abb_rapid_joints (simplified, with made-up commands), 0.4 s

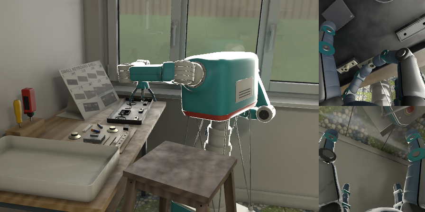R joints -31 6 -16 132 0 -98 0, 152 -253 553, -2 2 -100, 99 13 -2, 126, tips 0 -73 123, 72 0 123, 0 72 123, -72 0 123. L joints 84 30 -70 83 -97 90 23, 500 70 786, -1 0 -100, 71 -70 -1, 7, tips 0 11 111, 76 0 122, 0 -10 111, -76 0 122. Torso joints 313. Base. Camera -731 1392 1291, 61 -74 -29, -76 -64 3
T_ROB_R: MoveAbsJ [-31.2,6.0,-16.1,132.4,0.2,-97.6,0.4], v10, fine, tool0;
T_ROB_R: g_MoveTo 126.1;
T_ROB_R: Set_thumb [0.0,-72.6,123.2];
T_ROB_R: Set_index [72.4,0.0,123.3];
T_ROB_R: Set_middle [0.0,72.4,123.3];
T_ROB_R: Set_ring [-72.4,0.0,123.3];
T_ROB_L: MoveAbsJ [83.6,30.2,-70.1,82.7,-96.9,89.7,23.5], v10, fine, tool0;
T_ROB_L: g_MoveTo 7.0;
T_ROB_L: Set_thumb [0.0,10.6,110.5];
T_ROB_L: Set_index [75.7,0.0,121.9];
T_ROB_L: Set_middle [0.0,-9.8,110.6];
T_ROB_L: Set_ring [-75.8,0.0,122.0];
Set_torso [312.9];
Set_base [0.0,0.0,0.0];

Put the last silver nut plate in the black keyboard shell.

T_ROB_L: MoveAbsJ [89.3,14.2,-70.8,56.4,-96.9,88.3,15.3], v300, fine, tool0;
T_ROB_L: g_MoveTo 0.0;
T_ROB_L: Set_thumb [0.0,4.5,106.2];
T_ROB_L: Set_index [75.3,0.0,122.0];
T_ROB_L: Set_middle [0.0,0.0,104.3];
T_ROB_L: Set_ring [-75.5,0.0,122.1];
